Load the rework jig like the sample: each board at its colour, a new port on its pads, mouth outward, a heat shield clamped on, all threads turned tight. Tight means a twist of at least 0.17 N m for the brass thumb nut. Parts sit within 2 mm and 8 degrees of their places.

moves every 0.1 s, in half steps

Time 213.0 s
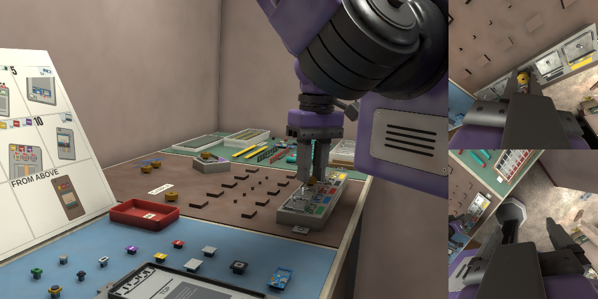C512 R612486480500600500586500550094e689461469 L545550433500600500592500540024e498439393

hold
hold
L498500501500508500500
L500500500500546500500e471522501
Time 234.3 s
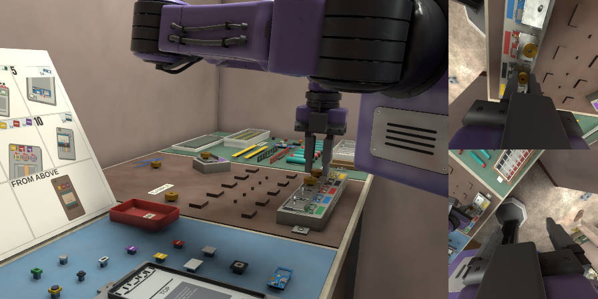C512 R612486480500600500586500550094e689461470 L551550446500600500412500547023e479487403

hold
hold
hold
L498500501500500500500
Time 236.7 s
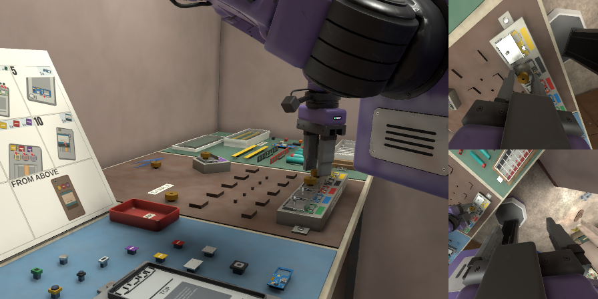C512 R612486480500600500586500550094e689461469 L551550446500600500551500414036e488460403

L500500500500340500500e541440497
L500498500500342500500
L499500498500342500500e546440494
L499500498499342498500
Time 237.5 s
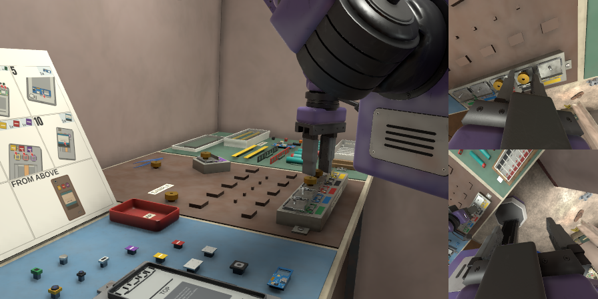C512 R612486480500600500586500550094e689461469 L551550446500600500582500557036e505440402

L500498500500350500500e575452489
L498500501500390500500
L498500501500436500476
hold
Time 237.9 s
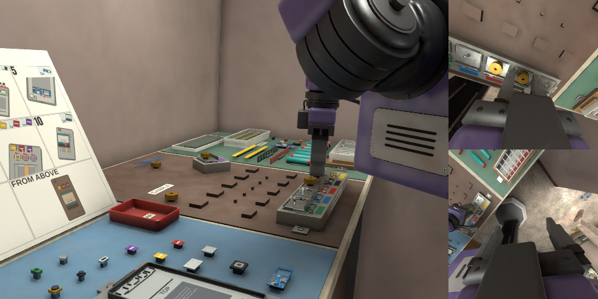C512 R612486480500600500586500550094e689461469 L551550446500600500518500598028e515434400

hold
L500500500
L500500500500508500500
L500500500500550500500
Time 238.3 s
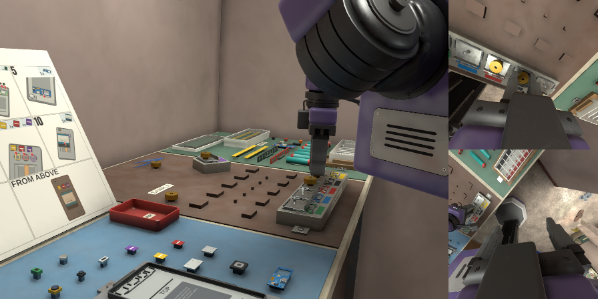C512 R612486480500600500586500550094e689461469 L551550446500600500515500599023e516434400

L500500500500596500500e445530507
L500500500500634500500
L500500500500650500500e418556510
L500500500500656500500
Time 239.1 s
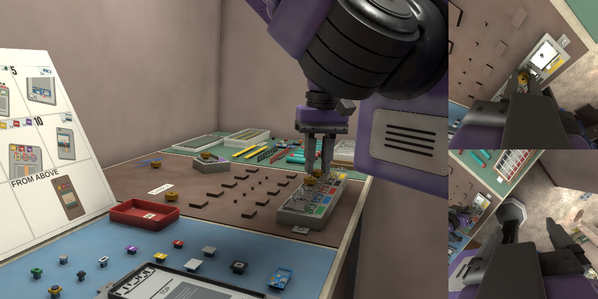C512 R612486480500600500586500550094e689461469 L551550446500600500600500506023e496449403

L499500498500660500500e448568504
L499500498500660500500
L497500499500658500500e456568502
L497500499500658500500
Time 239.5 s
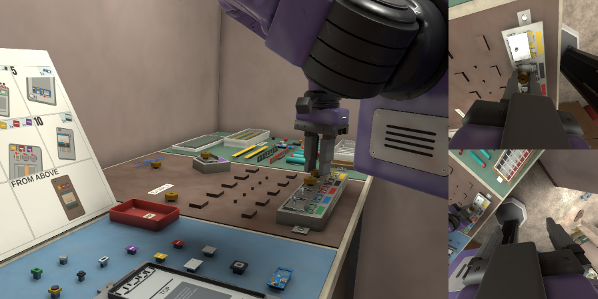C512 R612486480500600500586500550094e689462469 L551550446500600500560500420023e488459403

L497500499500658500500e467564501
L497500499500660500500
L497500499500660500500e475562499
L497500499500660500500
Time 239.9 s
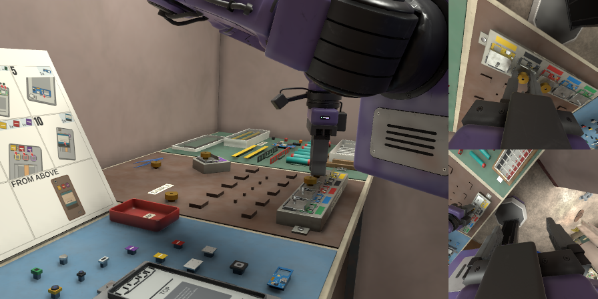C512 R612486480500600500586500550094e689461469 L552550446500600500477500403023e484469403

L497500499500658500500e479558497
L498500501500658500500
L498500501500658500500e487558500
L498500501500658500500
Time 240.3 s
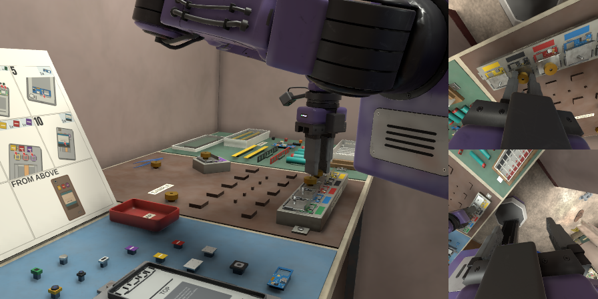C512 R612486480500600500586500550094e689461469 L551550446500600500416500445023e481478403

L498500501502660499500e489558496
L498500501502660499500e488558495
L498500501502652499500
L498500501502610499500
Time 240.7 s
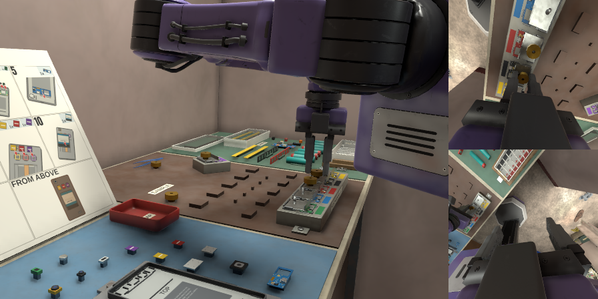C512 R612486480500600500586500550094e689461469 L551550446500600500408500539023e479487403

L498500501500564500500
L498500501500526500500
hold
hold
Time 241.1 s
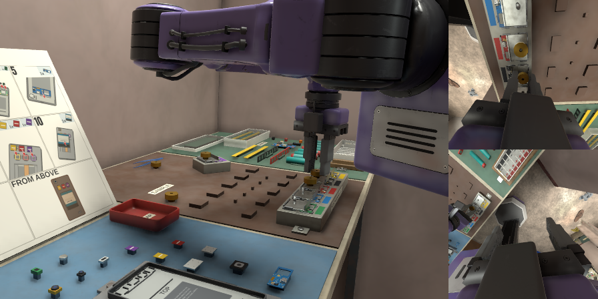C512 R612486480500600500586500550094e689461470 L551550446500600500422500563023e479489403

hold
L498500501500498500513
hold
hold
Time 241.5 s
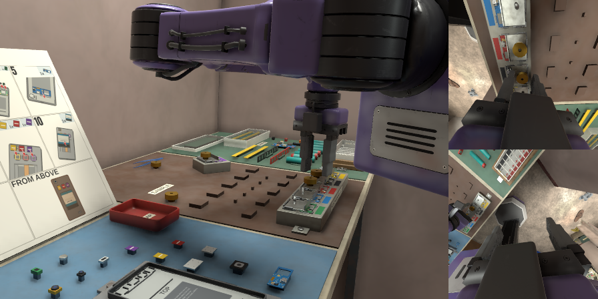C512 R612486480500600500586500550094e689461470 L551550446500600500422500563036e479489403

L502500499500500500500
L502500499500474500500e500496500
L502500499500428500500
L500500500500384500500e503464501
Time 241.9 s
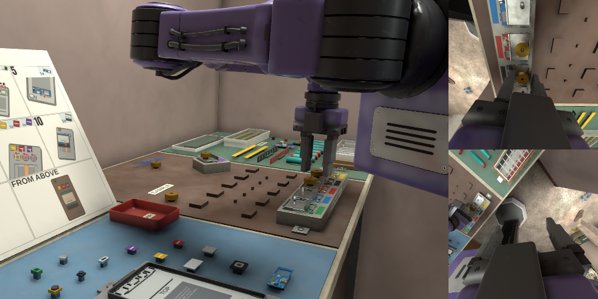C512 R612486480500600500586500550094e689461470 L551550446500600500415500552036e479488403

L500498500500356500500e505454502
L500498500500346500500
L502498499500342500500e511450504
L500500500500342500500
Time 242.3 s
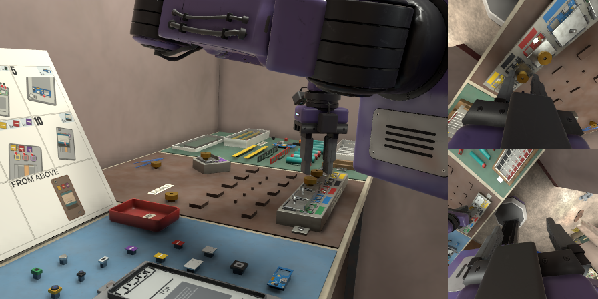C512 R612486480500600500586500550094e689461469 L551550446500600500403500475036e480480403

L500500500499340498500e511448499
L500500500499340498500
L500500500500340500500e518444500
L500498500500342500500
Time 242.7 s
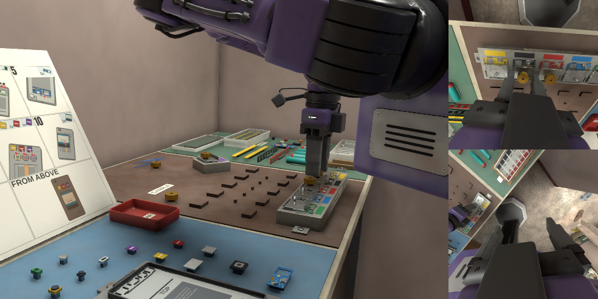C512 R612486480500600500586500550094e689461469 L551550446500600500448500415036e483471403

L500498500500342500500e522444500
L500498500500342500500
L499500498499340498500e528442497
L500500500499340498500
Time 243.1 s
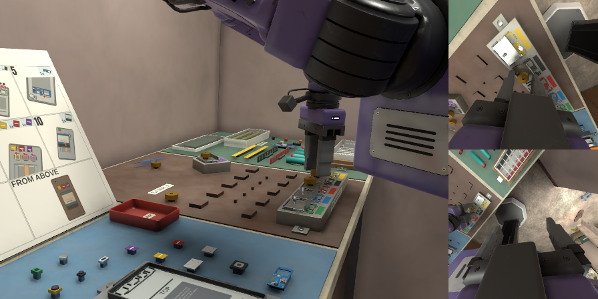C512 R612486480500600500586500550094e689461469 L551550446500600500531500405036e487462403

L500500500499340498500e537442497
L500498500498342501500
L500500500500342500500e546440497
L500498500500342500500
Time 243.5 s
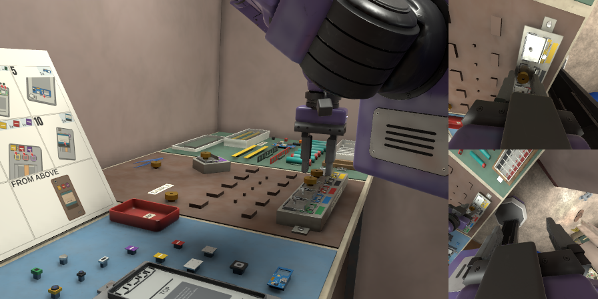C512 R612486480500600500586500550094e689461469 L551550446500600500593500463036e494452403

L500500500500340500500e555440493
L500500500499340498500
L500500500500340500500e567442491
L500498500500342500500
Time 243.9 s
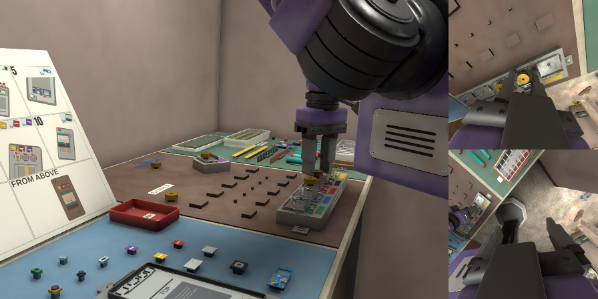C512 R612486480500600500586500550094e689461469 L551550446500600500582500557036e503442402

L500498500500342500500
L498498501500368500500e567458491
L498500501500414500500
L498500501500458500476
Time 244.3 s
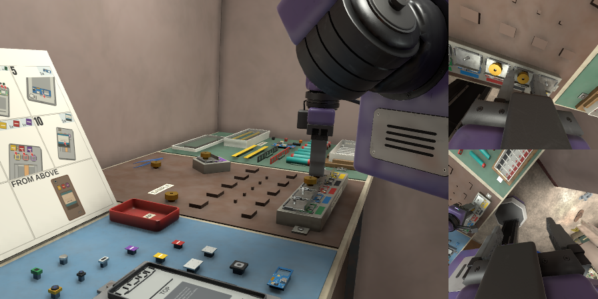C512 R612486480500600500586500550094e689461469 L551550446500600500521500598036e514435400

hold
hold
hold
L500500500500526500500
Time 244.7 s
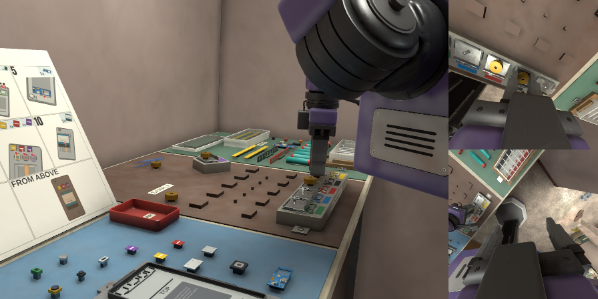C512 R612486480500600500586500550094e689461469 L551550446500600500515500599023e515434400

L500500500500572500500
L500500500502616499500e435538508
L500500500500644500500
L500500500500654500500e417560508
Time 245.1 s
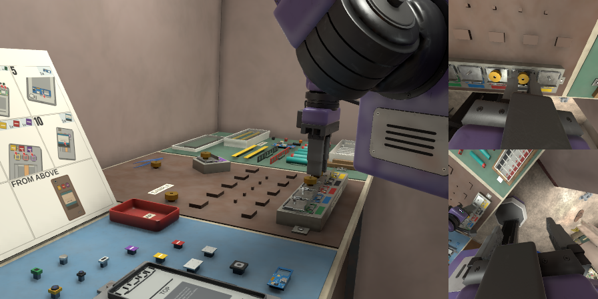C512 R612486480500600500586500550094e689461469 L551550446500600500552500586023e508438401

L500500500500658500500
L499500498499658498500e425568506
L499500498500658500500
L499500498500658500500e439568504
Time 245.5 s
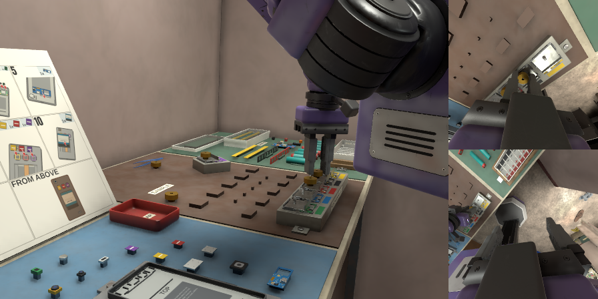C512 R612486480500600500586500550094e689461469 L551550446500600500600500506023e496448403

L499500498500660500500
L499500498500660500500e450570503
L497500499500660500500
L497500499500658500500e463566503
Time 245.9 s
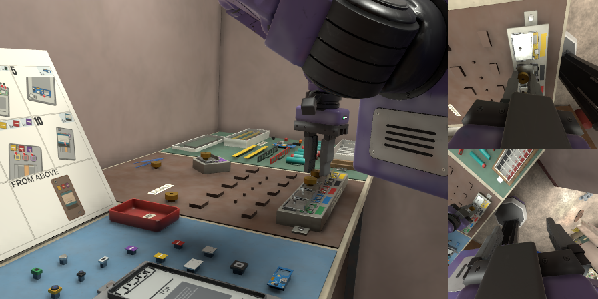C512 R612486480500600500586500550094e689461469 L551550446500600500568500427023e489459403

L497500499500658500500
L497500499500658500500e471564501
L497500499500660500500
L497500499500660500500e478562500
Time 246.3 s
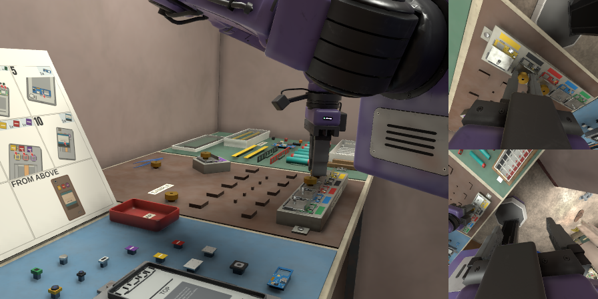C512 R612486480500600500586500550094e689461469 L551550446500600500488500401023e484468403

L497500499500660500500
L497500499500658500500e484558499
L498500501500658500500
L498500501500658500500e486560498
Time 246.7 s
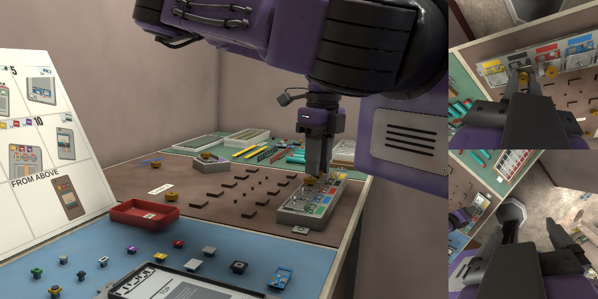C512 R612486480500600500586500550094e689461469 L551550446500600500423500436023e481477403

L498500501502660499500
L498500501502660499500e492556497
L498500501502660499500e494554496
L498500501502632499500
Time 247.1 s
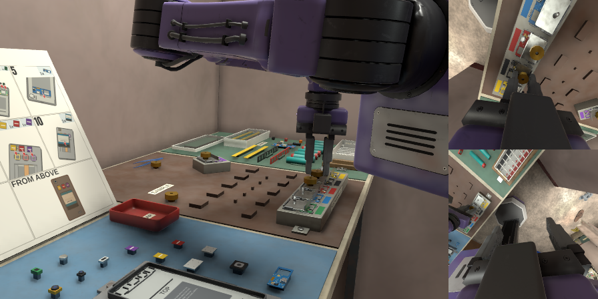C512 R612486480500600500586500550094e689461469 L551550446500600500404500529023e480486403

L498500501502586499500
hold
hold
hold
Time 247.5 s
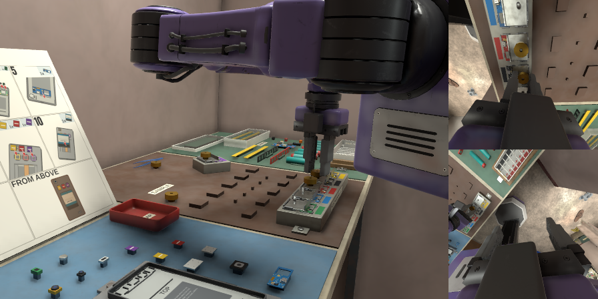C512 R612486480500600500586500550094e689461469 L551550446500600500421500562023e479490403

hold
L498500501500500500513
hold
hold
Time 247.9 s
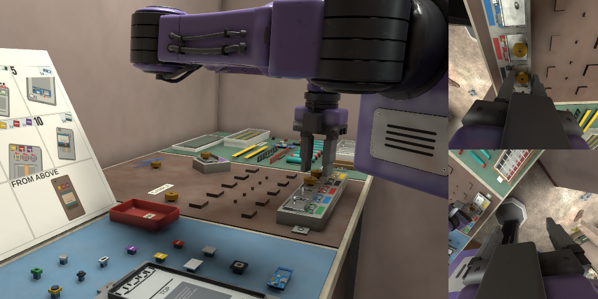C512 R612486480500600500586500550094e689461469 L551550446500600500422500563036e479490403

hold
L502500499500492500500
L502500499500454500500e504488503
L502500499500408500500
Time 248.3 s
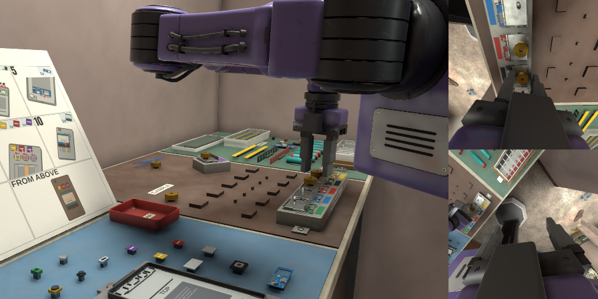C512 R612486480500600500586500550094e689461469 L551550446500600500421500561036e479489403

L500498500500372500500e503458501
L500498500500356500500
L500498500500350500500e508452503
L500500500500348500500
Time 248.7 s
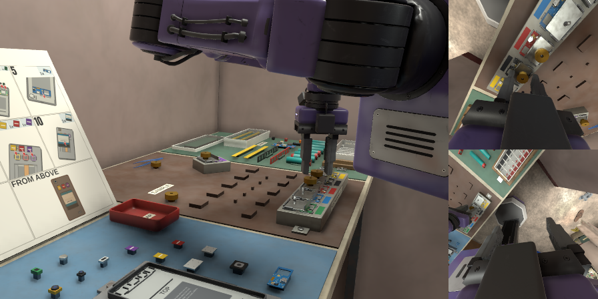C512 R612486480500600500586500550094e689461469 L551550446500600500401500489036e480482403

L500500500500346500500e510452502
L500500500500348500500
L499500498499348498500e516450501
L499500498499348498500
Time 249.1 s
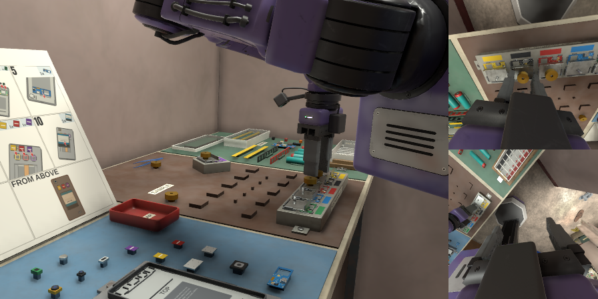C512 R612486480500600500586500550094e689461469 L551550446500600501442500419036e482474403

L499498498499346498500e520448499
L500498500498346501500
L500498500498348501500e525446501
L500500500500348500500
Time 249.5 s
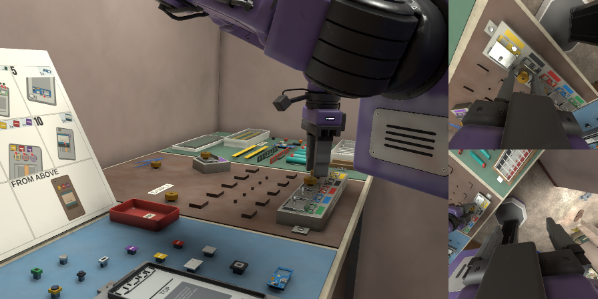C512 R612486480500600500586500550094e689461469 L551550446500600500522500402036e485465403

L500500500500348500500e530446498
L500500500500348500500
L500500500499348498500e537444497
L500498500500348500500
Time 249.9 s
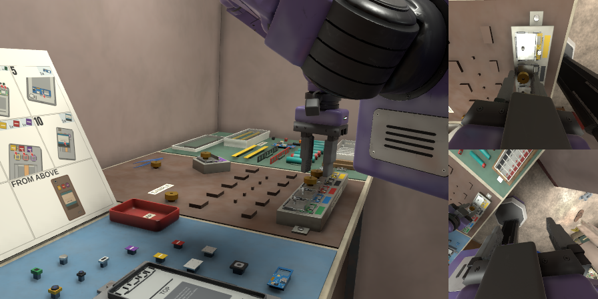C512 R612486480500600500586500550094e689461469 L551550446500600500581500442036e491455403

L500498500500346500500e545442495
L500498500500354500500
L500500500500394500500
L498500501500438500476
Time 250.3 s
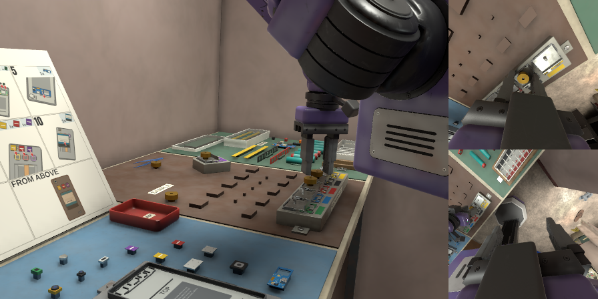C512 R612486480500600500586500550094e689461469 L551550446500600500597500526036e498446402

hold
hold
hold
L498500501500508500500
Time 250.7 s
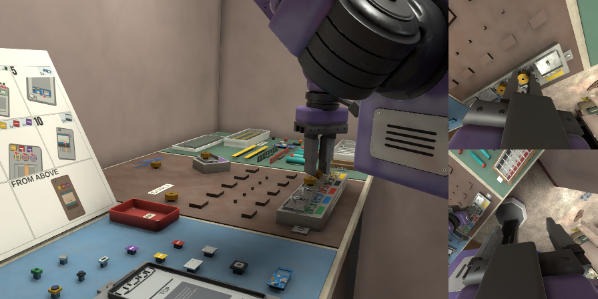C512 R612486480500600500586500550094e689461469 L551550446500600500593500537023e500445402

L498500501500548500500e476522501
L498500501500592500500
L498500501500628500500e448556504
L498500501500642500500
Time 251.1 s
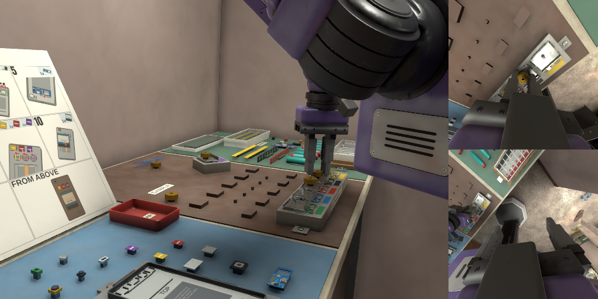C512 R612486480500600500586500550094e689462469 L551550446500600500600500500023e496449403

L498500501500648500500e450564503
L498500501500648500500
L498500501500650500500e461562502
L498500501500650500500
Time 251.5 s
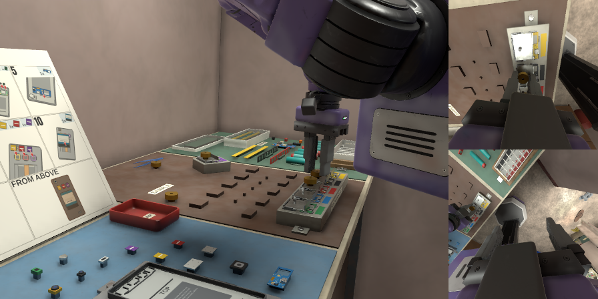C512 R612486480500600500586500550094e689462469 L551550446500600500569500428023e489459403

L498500501500650500500e467562501
L498500501500650500500
L498500501500650500500e473560500
L498500501500650500500
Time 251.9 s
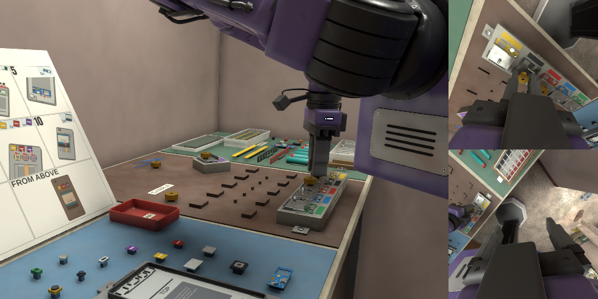C512 R612486480500600500586500550094e689461469 L551550446500600500494500400023e484468404

L498500501500650500500e482556500
L498500501500648500500
L498500501500648500500e483558497
L498500501500650500500
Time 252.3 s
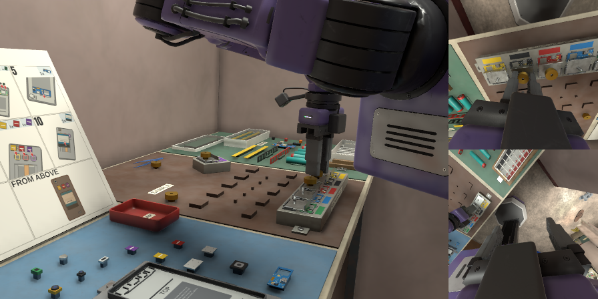C512 R612486480500600500586500550094e689461469 L551550446500600500430500429023e481477404

L498500501500650500500e487556497
L498500501500650500500
L498500501500650500500e492554497
L498500501500642500500
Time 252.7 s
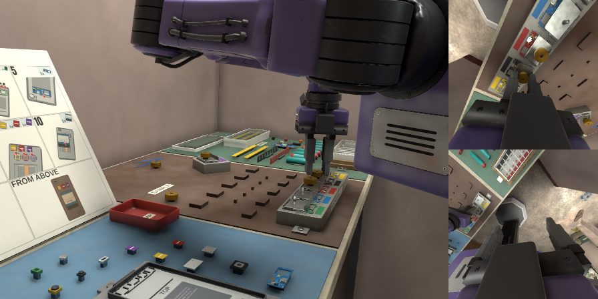C512 R612486480500600500586500550094e689461469 L551550446500600500400500503023e480485403

L498500501500604500500
L498500501502560499500
hold
hold
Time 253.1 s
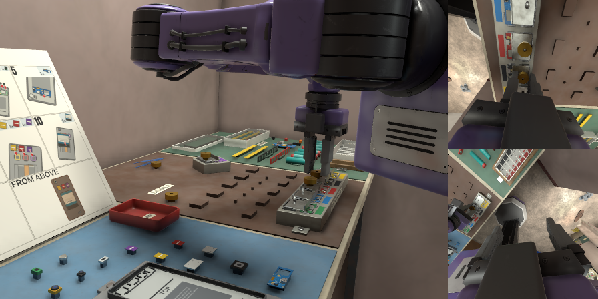C512 R612486480500600500586500550094e689461470 L551550446500600500416500554023e479489403

hold
L497500499500504500500
hold
hold
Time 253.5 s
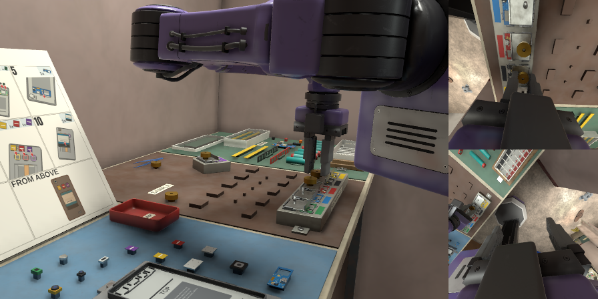C512 R612486480500600500586500550094e689461470 L551550446500600500417500555023e479489403

hold
L498500501500502500513
hold
hold
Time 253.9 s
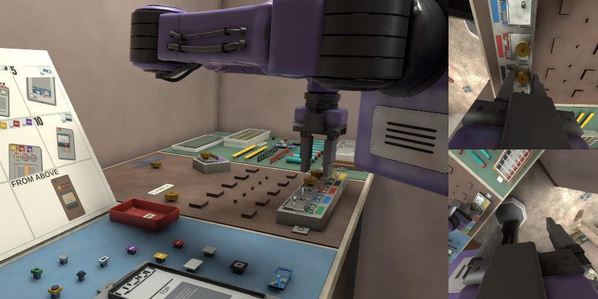C512 R612486480500600500586500550094e689461470 L551550446500600500417500556036e479489403

hold
L501492497
L501482497500498500500
L494470501500492500500
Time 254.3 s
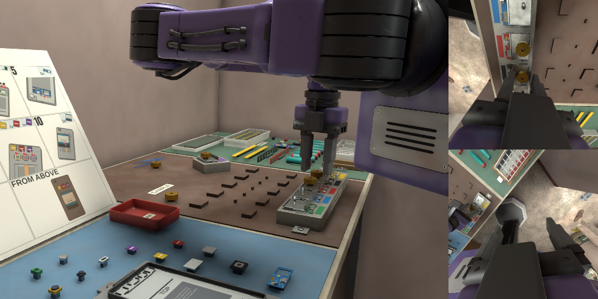C512 R612486480500600500586500550094e689461470 L551549446500600500417500556036e479489403

L483466506500482500500
L459470516500468500500e487482479
L429480527498454501500
L399490540498438501500
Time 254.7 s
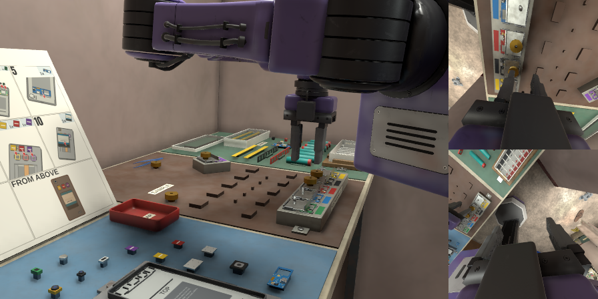C512 R612486480500600500586500550094e689461470 L546544448500600500410500544036e477485400

L377496549500422500500
L365500552500408500500e471490447
L362498554500396500500e477492454
L361500552500390500500e484490463
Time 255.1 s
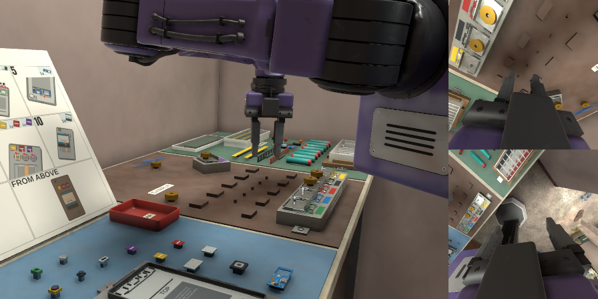C512 R612486480500600500586500550094e689461469 L526544456500600500400500498036e472483392

L361498552500384500500e487488471
L361500552501382502500e493488481
L362500554501382502500e497486490
L362500554501386502500e502492504
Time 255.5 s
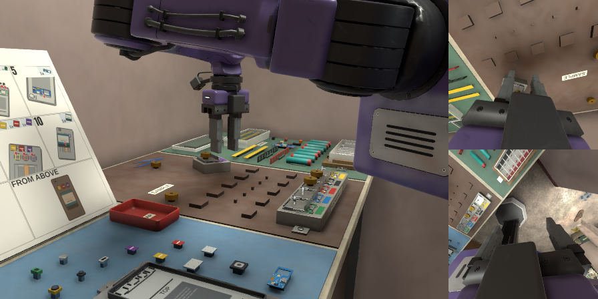C512 R612486480500600500586500550094e689461469 L501544466500600500426500433036e471482388

L362498554500388500500
L362500554500394500500
L362500554501402502500
L369502550501416502500
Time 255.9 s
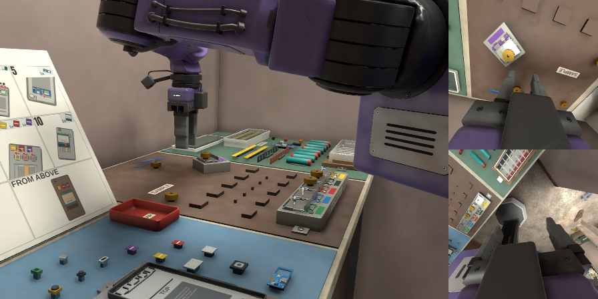C512 R612486480500600500586500550094e689461469 L482544473501600500469500405036e472480390

L382504546501430502500e522510543
L407516538501448502500e521520541
L435534526501468502500
L461548515
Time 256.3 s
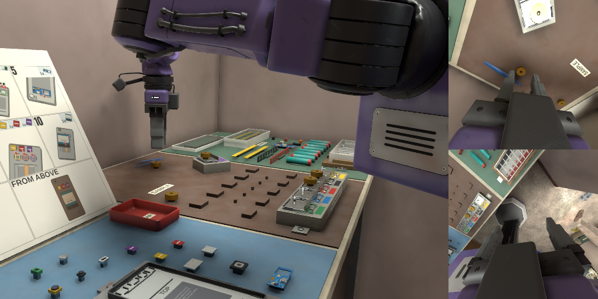C512 R612486480500600500586500550094e689461469 L465546480501600500502500400036e475482397

L481548507
L496540504
L501526502
L501516502
